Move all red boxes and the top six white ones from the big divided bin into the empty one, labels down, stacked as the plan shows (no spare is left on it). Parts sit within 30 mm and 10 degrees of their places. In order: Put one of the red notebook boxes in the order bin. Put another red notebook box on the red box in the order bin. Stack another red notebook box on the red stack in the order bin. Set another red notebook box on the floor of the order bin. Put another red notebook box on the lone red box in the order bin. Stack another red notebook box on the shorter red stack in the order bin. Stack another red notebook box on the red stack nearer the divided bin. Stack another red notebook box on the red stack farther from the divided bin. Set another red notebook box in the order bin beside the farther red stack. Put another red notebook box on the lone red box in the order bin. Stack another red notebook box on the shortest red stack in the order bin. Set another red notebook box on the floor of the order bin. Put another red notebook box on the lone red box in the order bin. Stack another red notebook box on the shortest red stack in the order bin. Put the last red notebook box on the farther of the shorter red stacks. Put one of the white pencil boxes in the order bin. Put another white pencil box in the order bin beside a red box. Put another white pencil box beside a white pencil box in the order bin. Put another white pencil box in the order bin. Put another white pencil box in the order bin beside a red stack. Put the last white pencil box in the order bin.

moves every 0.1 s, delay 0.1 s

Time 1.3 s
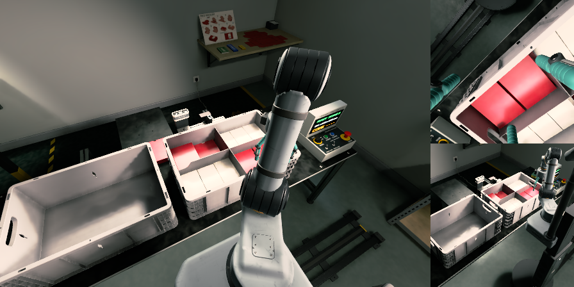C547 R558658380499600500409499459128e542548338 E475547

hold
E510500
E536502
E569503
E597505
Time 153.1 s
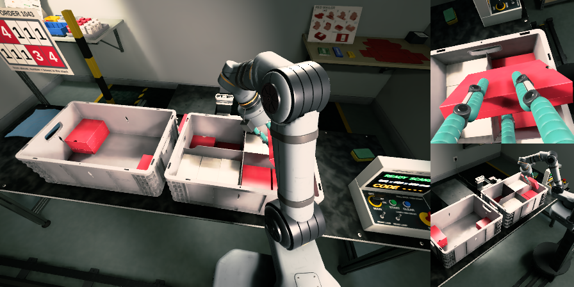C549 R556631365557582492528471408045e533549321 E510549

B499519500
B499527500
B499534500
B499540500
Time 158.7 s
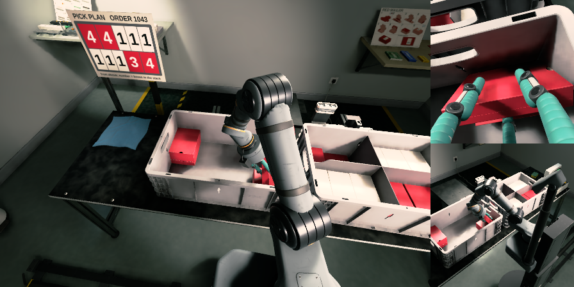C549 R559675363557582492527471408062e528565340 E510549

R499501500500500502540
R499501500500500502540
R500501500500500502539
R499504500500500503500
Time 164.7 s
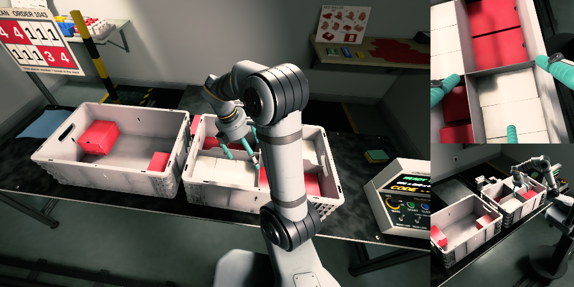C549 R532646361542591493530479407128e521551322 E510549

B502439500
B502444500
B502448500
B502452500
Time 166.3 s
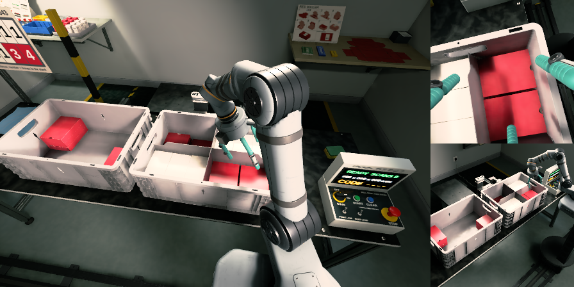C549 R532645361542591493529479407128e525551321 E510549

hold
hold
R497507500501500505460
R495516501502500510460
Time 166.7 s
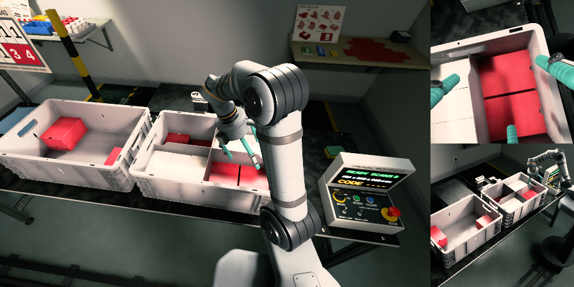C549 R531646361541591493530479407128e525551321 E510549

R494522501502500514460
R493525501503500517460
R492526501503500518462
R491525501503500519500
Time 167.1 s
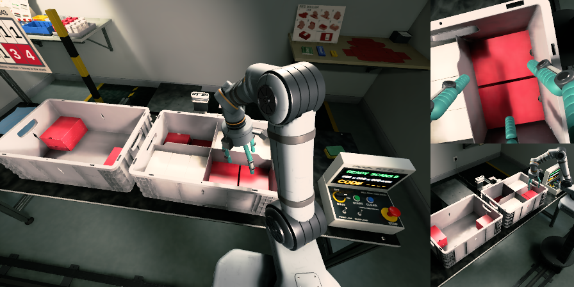C549 R529656362521598496533489406099e531550321 E510549

R491525501503500519500
R491525501503500518500
R492525501503500518500
R492525501503500519500
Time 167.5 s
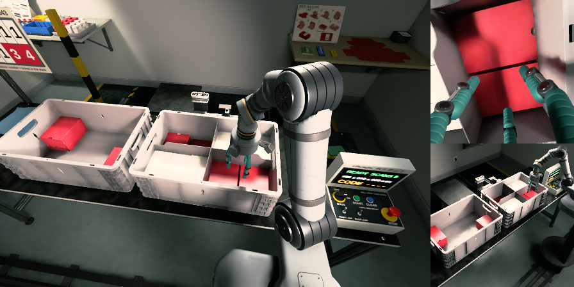C549 R524667362496600501534502406074e539550323 E510549

R494524502503500518500
R495522502503500516500
R497522501503500512500
R498521501502500508500
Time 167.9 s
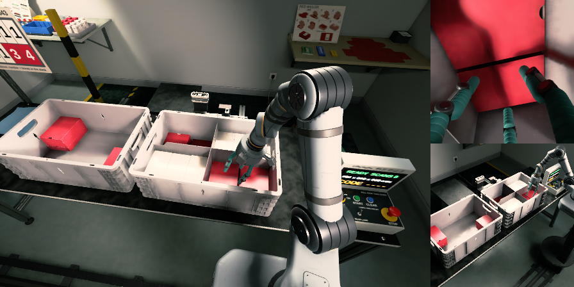C549 R521677363472596505532514406074e549555329 E510549

R499520501501500505500
R499518500e508518504
R500511500
R500503499
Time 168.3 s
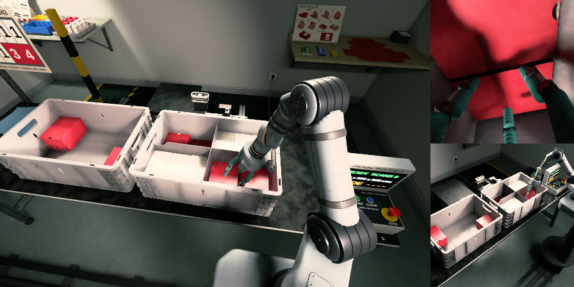C549 R521686363467594506531517406074e553563333 E510549

hold
hold
hold
R497504501
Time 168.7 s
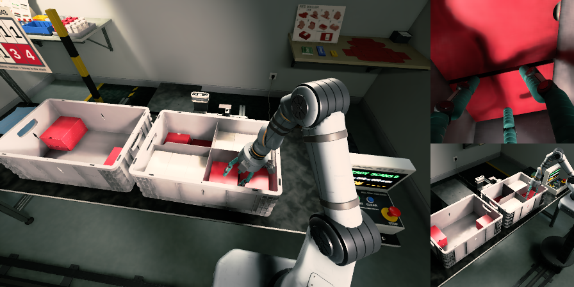C549 R521686363467594506531517407074e554564333 E510549

R494507501
R495506501
R497503501
R496500501
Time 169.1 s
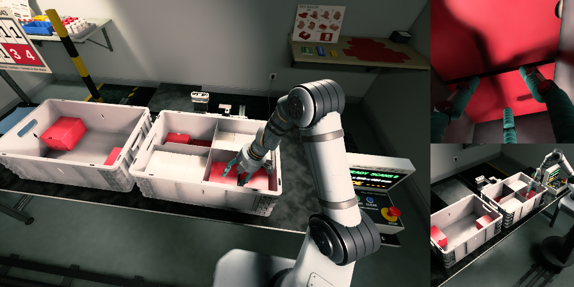C549 R520687363467594506531517407075e553565334 E510549

R494500502
R493500502
R495500501
R498500501
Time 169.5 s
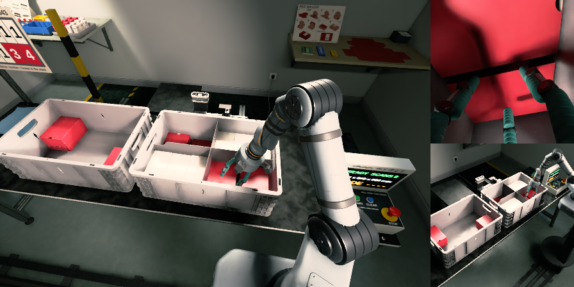C549 R518687363467594506531517407075e552565334 E510549

R501500500
R503501500
R505502500
R505502500
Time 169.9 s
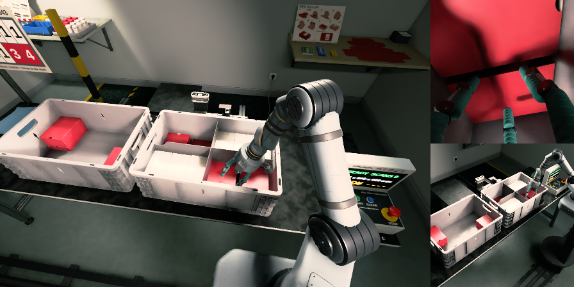C549 R519687363467594506531517407074e552565334 E510549

R505502500
R504501499
R504501499
R504502499
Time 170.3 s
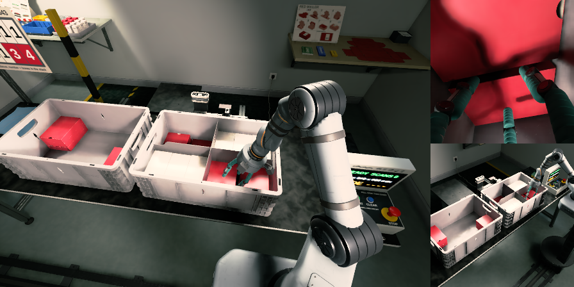C549 R520688363467594506531517407074e553566333 E510549

R505502500
R505502500
R504502500
hold
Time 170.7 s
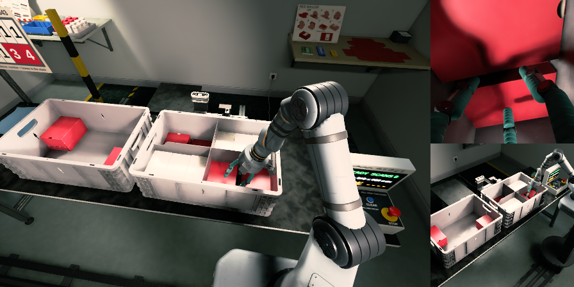C549 R522688363466594506531518407074e555566333 E510549

R502502499
hold
hold
hold
R500504500499500496500
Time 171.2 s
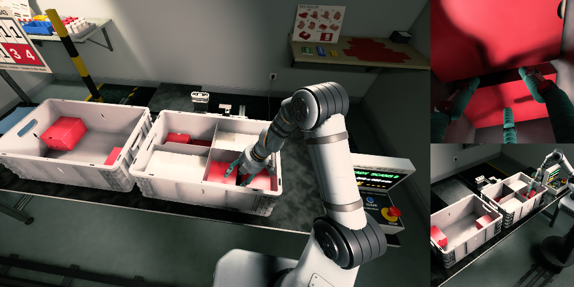C549 R522688363466594507531518407074e555566333 E510549

R499506500498500492500
R498508500498500490500
R498507500498500491500
R504504499499501495500
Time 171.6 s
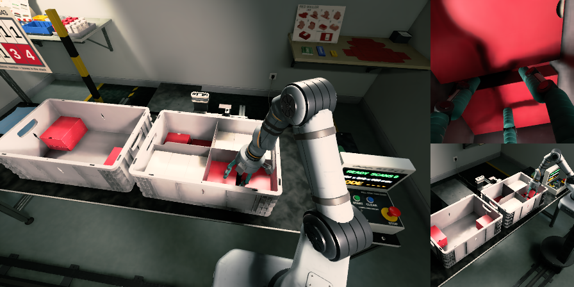C549 R522690363475597504533513406074e548565336 E510549

R509501499
R510501498
R509501498500500499500
hold
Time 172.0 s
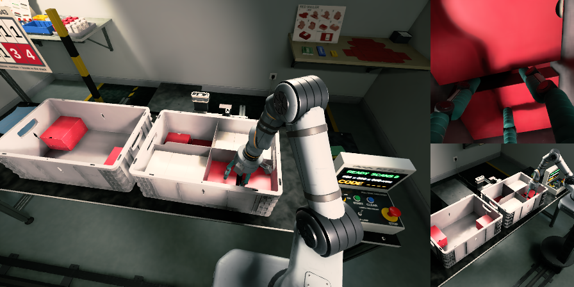C549 R522691363478598504533511406074e546565337 E510549

hold
R507499499499500495500
R507497499499500493500
R506496499499500492500
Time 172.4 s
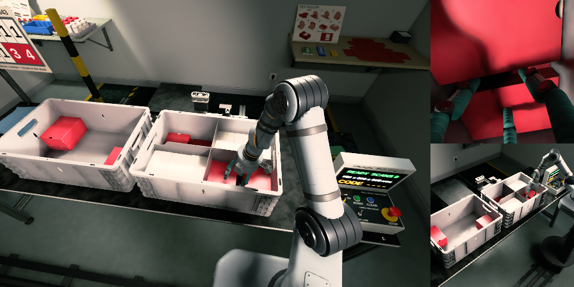C549 R522691363480598503533510406073e544564338 E510549

R505495499499500493500
R504495499499500493500
R504496499499500493500
R503495498499500493500
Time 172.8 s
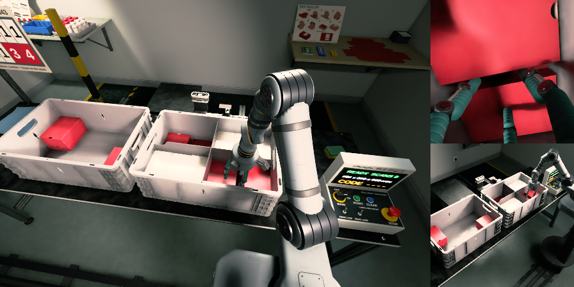C549 R523688362490600501534505406073e537562338 E510549

R504493498499500492500
R505492498498501490500
R505491498498501488500
R506492498498501489500
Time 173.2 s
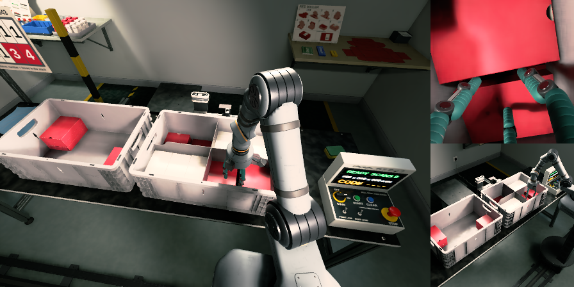C549 R523686362502600500534499406073e530560337 E510549

R507492498498501490500
R508492498498501489500
R509491497498500488500
R512490497497500485500
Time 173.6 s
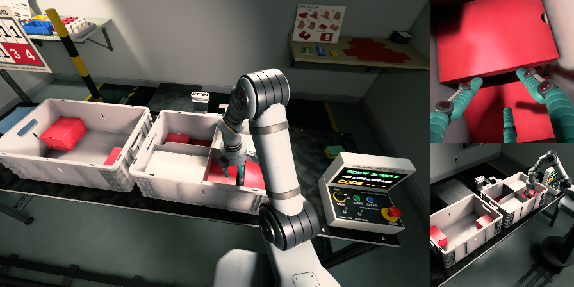C549 R524682362518598497533491406073e523560335 E510549

R515487497497501482500
R518487496497501480497
R520488496497500479508
R523490496496500479490
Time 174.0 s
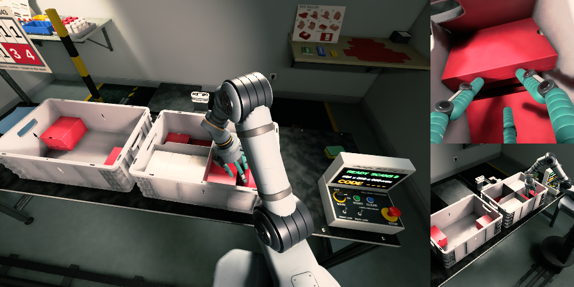C549 R528676362541591493529479407072e515563335 E510549

R525492496497500479500
R527495495497500480500
R526496495497500481505
R518495497497500485500
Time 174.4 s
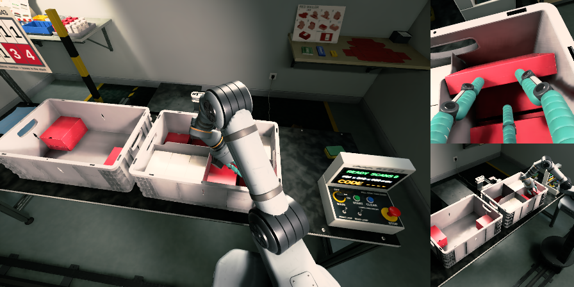C549 R537671360566574488521467408064e506570339 E510549

R507493499498500490500
R501493500499500495500
R498496500500500498500
hold
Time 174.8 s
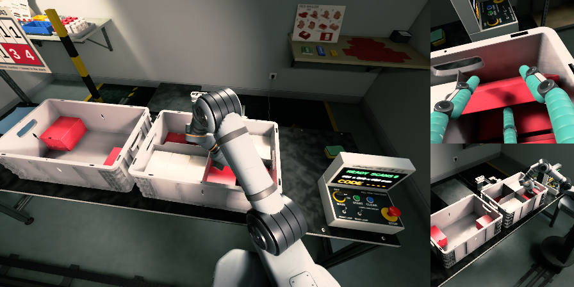C549 R540668359577562486515461409075e502575340 E510549

hold
hold
hold
R505506499501500507500
R509513499502500515500
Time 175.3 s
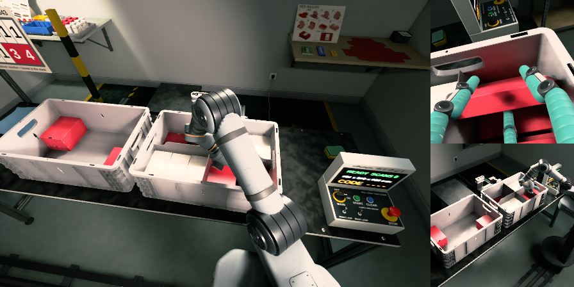C549 R540668359577562486515461409075e502575341 E510549

R510518498503500518500
R506519498503501517500
R502512499502501511500
hold
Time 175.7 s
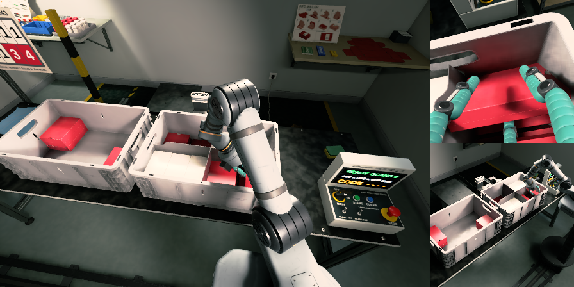C549 R543675359561578489523469408075e512568339 E510549

R499500500500500501500
hold
hold
R501500500500500500460
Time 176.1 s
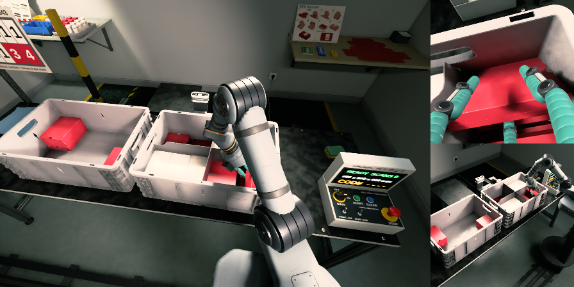C549 R544676359558581490524471408075e514567339 E510549

R501500500500500500460
R501500500500500500460
R500500500500500500460
R500500500500500500460
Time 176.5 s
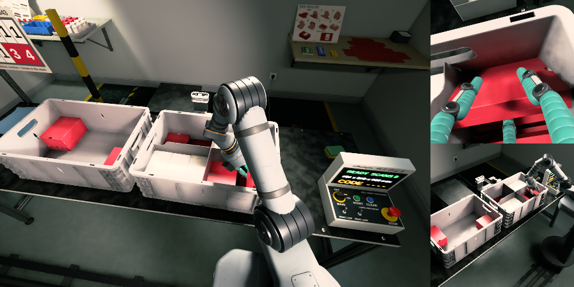C549 R544676359558581490524471408061e514567339 E510549

R500500500500500500461
hold
hold
hold
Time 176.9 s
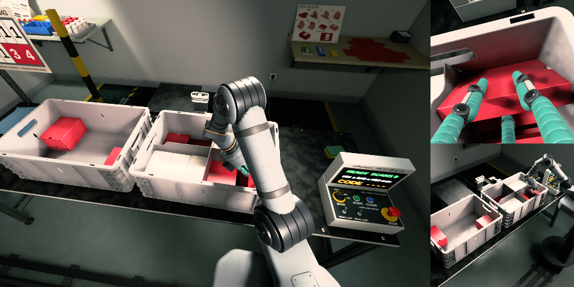C549 R544676359559580489524470408047e514567339 E510549

hold
R498495500
R495485501
R495476501
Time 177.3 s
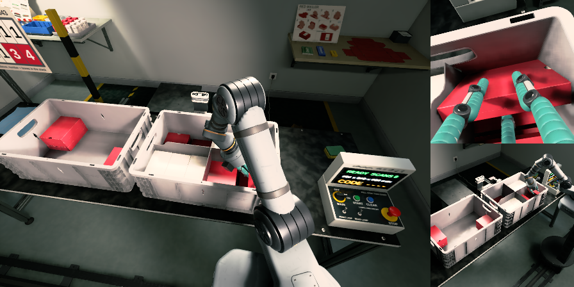C549 R543675359558580490524470408045e514566338 E510549

R496472501
R496466501
R497457501
R498449500
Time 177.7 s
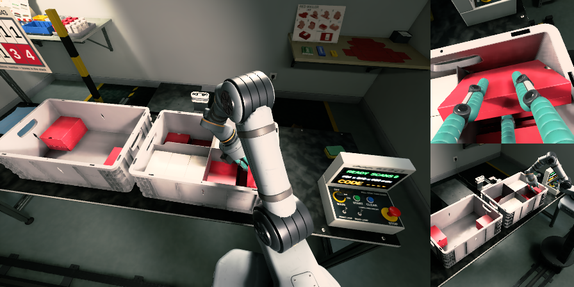C549 R541663359557581490525471408045e516559332 E510549

R499445500
R498446504500500498500
R497450510
R496464517500499498500
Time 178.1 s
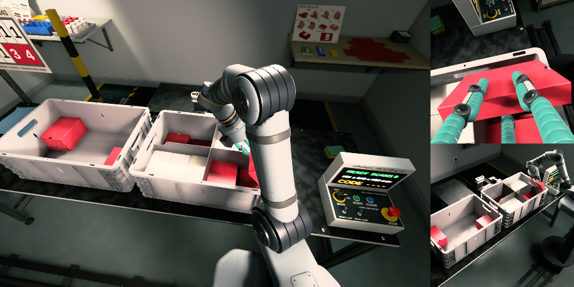C549 R540641360557582490525471408045e521551322 E510549

R495483523500498498500
R496496520500498498500
R498501511
R500500503
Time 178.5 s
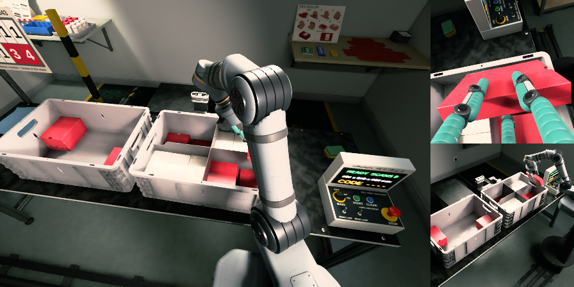C549 R538631367558581490526470408045e519553324 E510549

hold
hold
B500502500
B500506500
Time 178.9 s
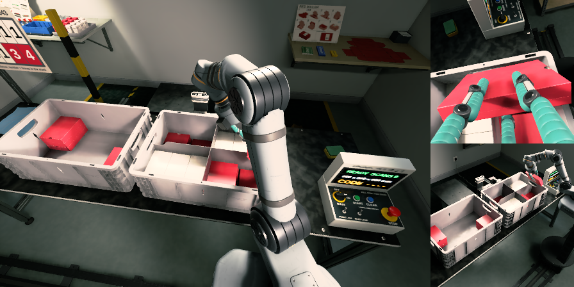C549 R538631368558581491527471408045e519553325 E510549

B499513500
B499521500
B499528500
B499534500
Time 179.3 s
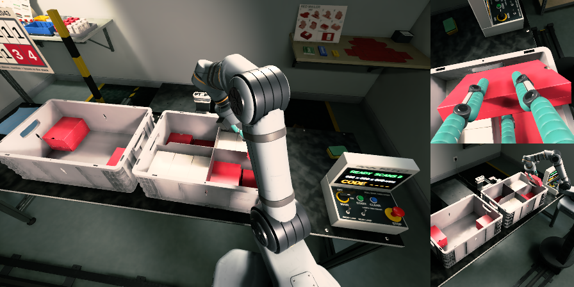C549 R538631368558581491527471408045e518553325 E510549

B499540500
B498546500
B498551500
B498556500
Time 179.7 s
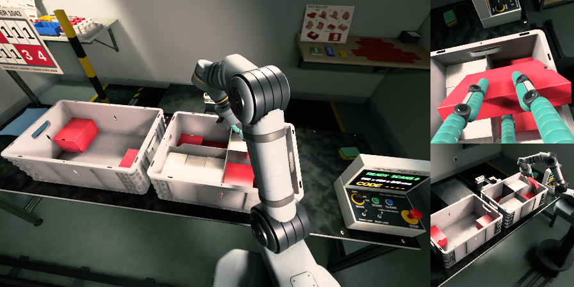C549 R538632368558581491527471408045e519553325 E510549

B498560500
B498564500
B497567500
B497569500
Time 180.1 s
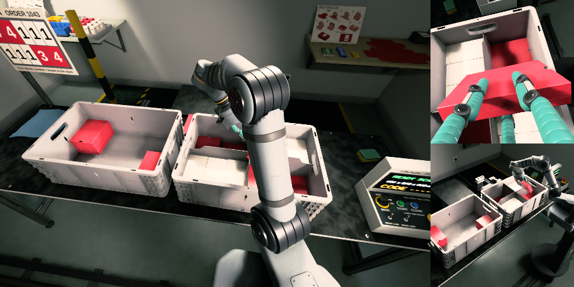C549 R538631368558581491527471408045e519553325 E510549

B498571500
B498573500
B497573500
B497573500
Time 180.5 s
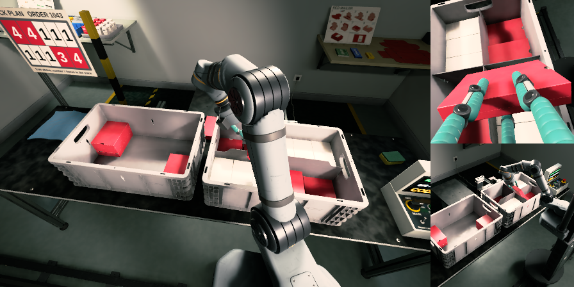C549 R538632368558581491527471408045e519553324 E510549

B498571500
B498570500
B497567500
B497565500
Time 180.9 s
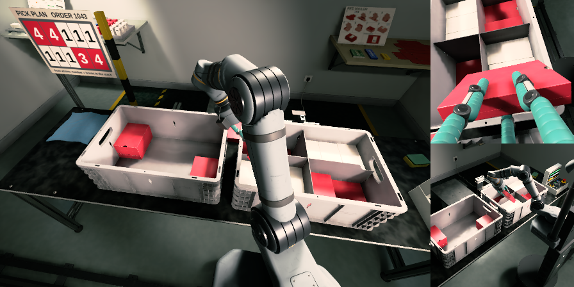C549 R538632368559581491527471408045e519553324 E510549

B498561500
B499557500
B498552500
B498547500
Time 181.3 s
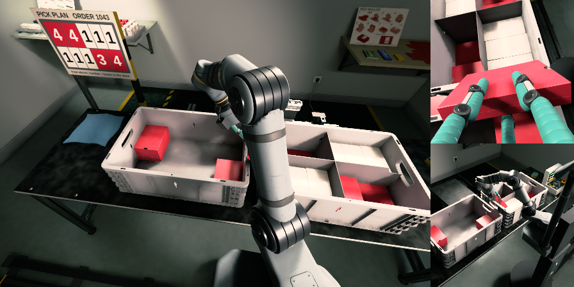C549 R538631368559581491527471408045e519553325 E510549

B499541500
B499535500
B499528500
B499522500
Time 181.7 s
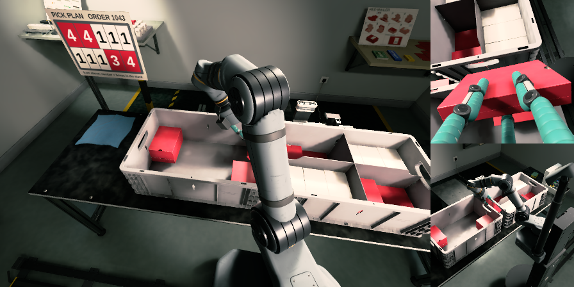C549 R538631368559581491526470408045e519553324 E510549

B499515500
B500508500
hold
hold
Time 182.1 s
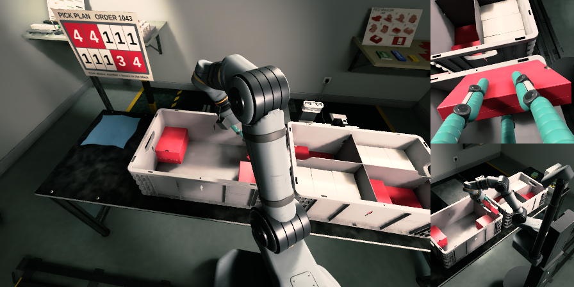C549 R538631368559580491526471408045e519553325 E510549

hold
hold
hold
hold
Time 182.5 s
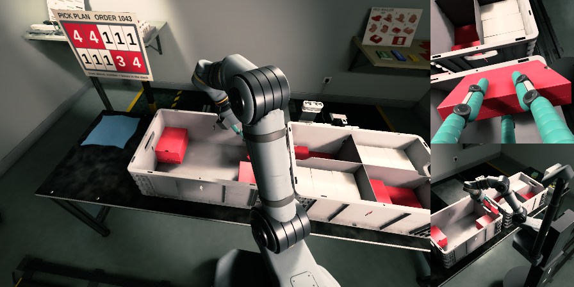C549 R538631368558581491527471408045e519553325 E510549

hold
R500513498
R500528496
R500539494
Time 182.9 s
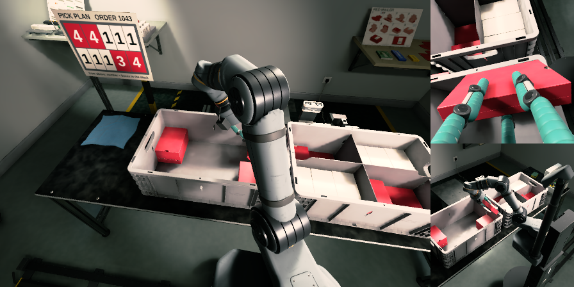C549 R538633368558581491527471408045e519554325 E510549

R501542493
R502538493
R502531494
R502524496
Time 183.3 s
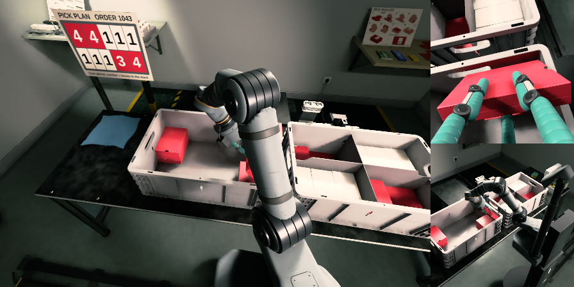C549 R539651365560580491526470408045e517557330 E510549

R502519498
R501517499500500501500
R501516499
R502516499
